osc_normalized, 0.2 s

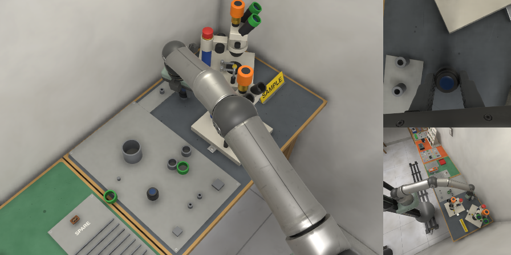R 720 -279 33, 5 -20 -98, -97 -26 0, 33. Base. Camera 113 361 1118, 37 -42 -83, -74 -67 1

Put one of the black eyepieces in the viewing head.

[0.000, 0.000, -0.003, -0.002, -0.006, -0.004, 1.00, 0.000, 0.000, 0.000]
